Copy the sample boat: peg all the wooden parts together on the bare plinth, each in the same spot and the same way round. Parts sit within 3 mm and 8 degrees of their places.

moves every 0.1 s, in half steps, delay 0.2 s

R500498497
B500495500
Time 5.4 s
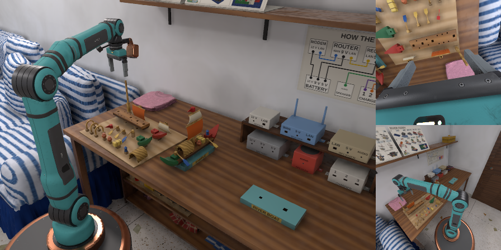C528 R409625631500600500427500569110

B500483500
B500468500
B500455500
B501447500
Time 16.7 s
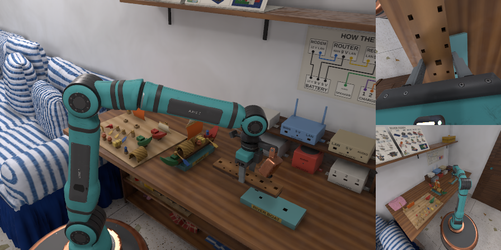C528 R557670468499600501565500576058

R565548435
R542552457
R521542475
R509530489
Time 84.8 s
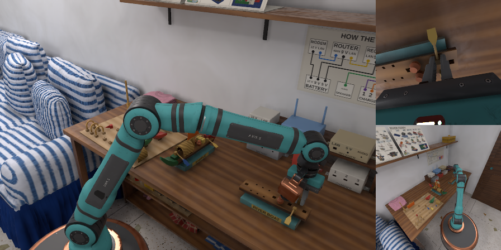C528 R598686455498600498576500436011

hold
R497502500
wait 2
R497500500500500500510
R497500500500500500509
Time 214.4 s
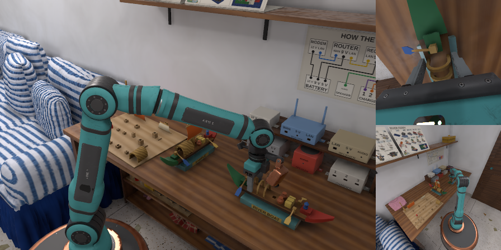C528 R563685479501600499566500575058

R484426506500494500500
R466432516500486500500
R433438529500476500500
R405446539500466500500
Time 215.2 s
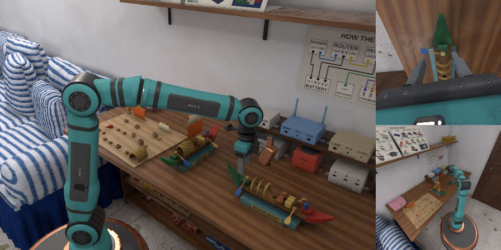C528 R547667485502600500549499587061

R364456534500454500500
R363456533500454500500
R363458536500452500500
R363462539500452502500
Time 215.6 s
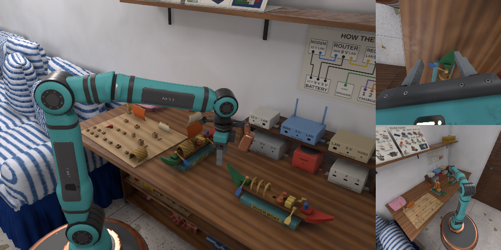C528 R526660491501600500525499597069

R365468545500452502500
R368476552500452502500
R371486561500452502500
R377494568502452502500
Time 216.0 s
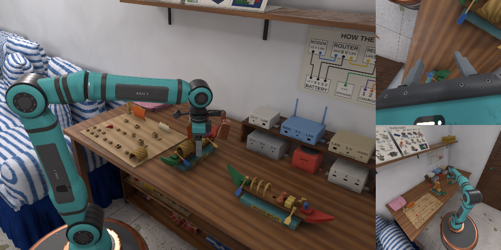C528 R505654498501600500498500600069

R382504577502452500500
R387512585502452500500
R390518591502452500500
R393524595501452503500
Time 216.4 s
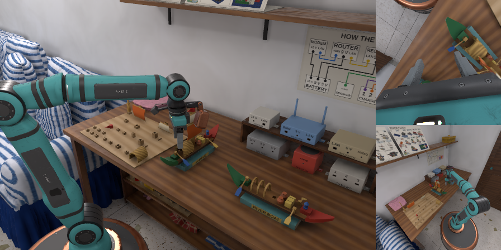C528 R485654509501600500472500596069

R396530596501452503500
R397536597502454501500
R398540593502454501500
R398546591502454501500
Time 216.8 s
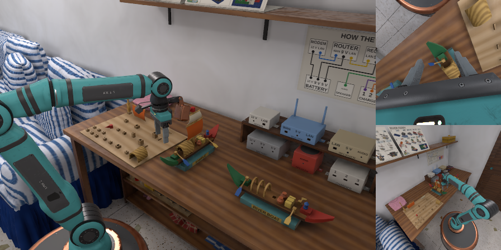C528 R468658524500600500447500585069

R399556586502456501500
R400566578502458501500
R413578563501464501500
R429584547501472501500
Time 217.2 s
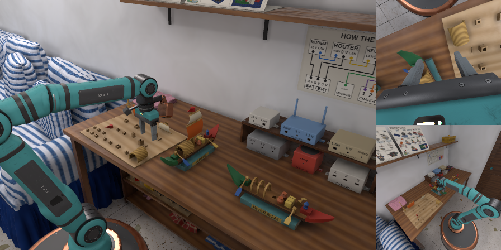C528 R452666538500600500427500569069

R453582530501482502500
R471572519
R487554509501496502500
R493536505
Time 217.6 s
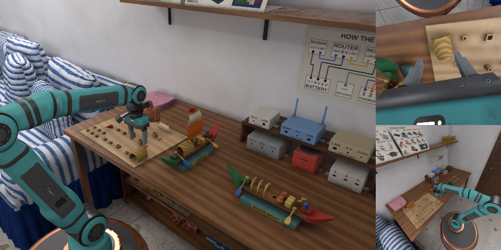C528 R441679545500600500418500557069

R498520501
hold
R499502498
hold
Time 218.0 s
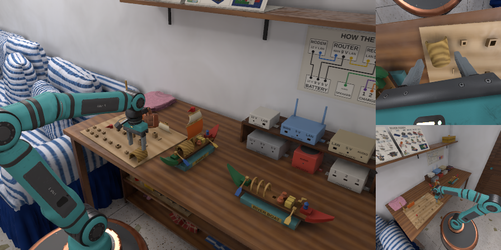C528 R440685546500600500417500556069

hold
hold
hold
R501500497
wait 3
R499528503
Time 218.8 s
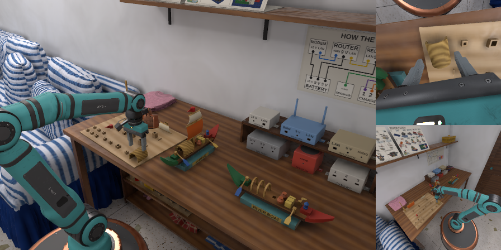C528 R441686546499600500417500556069

R501554504
R501568504
R499562503
R499544498
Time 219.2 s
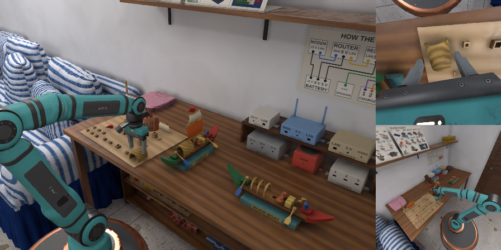C528 R441692547499600500417500556069

R499528498
hold
hold
hold
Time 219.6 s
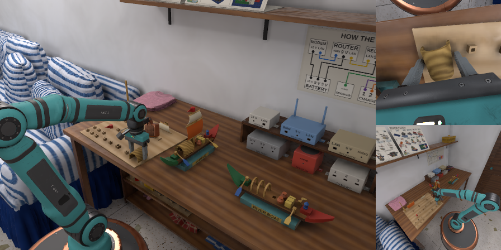C528 R441698547499600500417500556069

R499500498502500499460
R499498498502500499460
R499498498500500500460
R499498498500500500490
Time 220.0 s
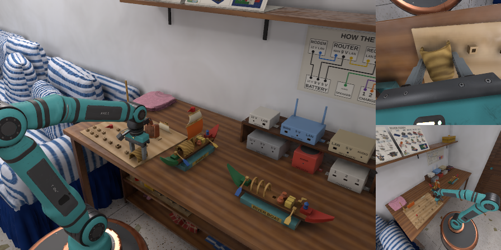C528 R441699547500600500417500556057

R500498500500500500490
R500498500500500500490
hold
hold
hold
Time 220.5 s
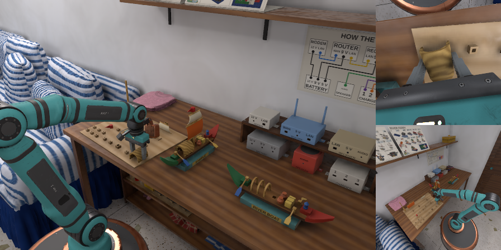C528 R441699547500600500417500556056

hold
R497492499
R499482498
R501454497
R506426494500498500500
R515396487500494500500
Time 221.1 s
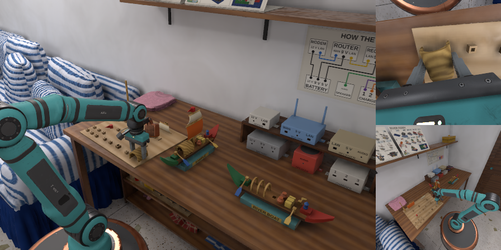C528 R441696547500600500417500556056

R528378481500490500500
R546372472500484500500
R563378462500480500500
R579388452499474498500
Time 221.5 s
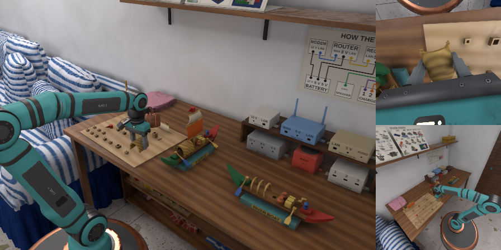C528 R445679545499600501415499552056

R590398444499470498500
R600410441499466498500
R605420437497466499500
R611430434497464499500
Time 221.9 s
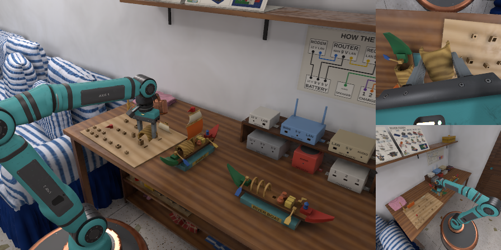C528 R458662537499600501408499538056

R615436431497462499500
R619444430498460501500
R620452429500460498500
R624464426500460498500
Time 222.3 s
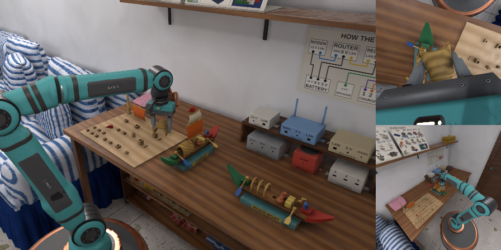C528 R476651527499600501402499518056

R625474425500460498500
R627488424498458498500
R628498425498458500500
R629510424498458500500
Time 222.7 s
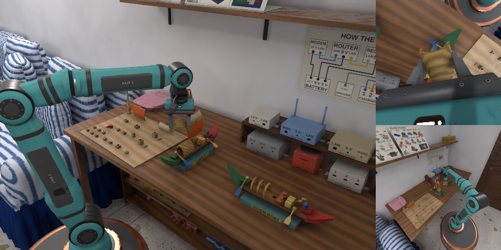C528 R496646515499600501400499496056

R628518424498458500500
R625528424498458498500
R624536426498458498500
R622540428499460498500
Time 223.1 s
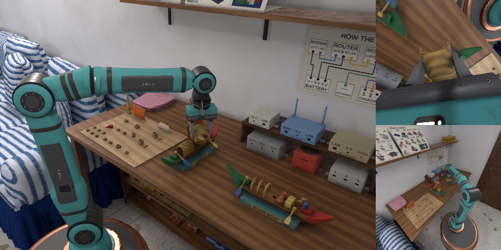C528 R517648504499600500404499473056

R621546429498460499500
R621546430498460499500
R621546431498460499500
R619544430499460497500
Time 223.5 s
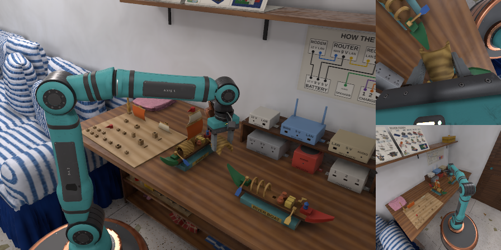C528 R536655492499600500412499452056

R618542430499460497500
R613542432501462498500
R605542437500466500500
R583544451498472499500
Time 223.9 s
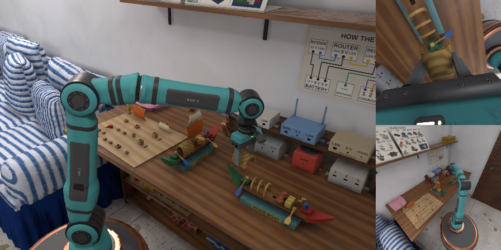C528 R556662481500600500425500434056

R559544465499480499500
R531538481
R513526491
R503514497
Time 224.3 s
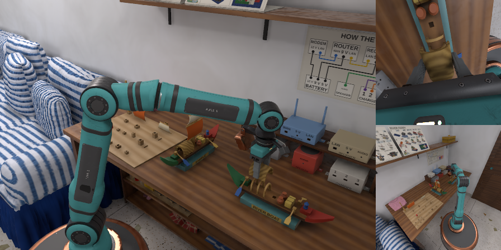C528 R567670475500600500434500425056

hold
hold
hold
R497498500
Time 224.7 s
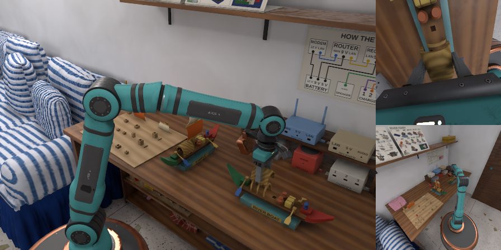C528 R568672474500600500434500425056

hold
hold
hold
R496496501
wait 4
R496512501496500495500
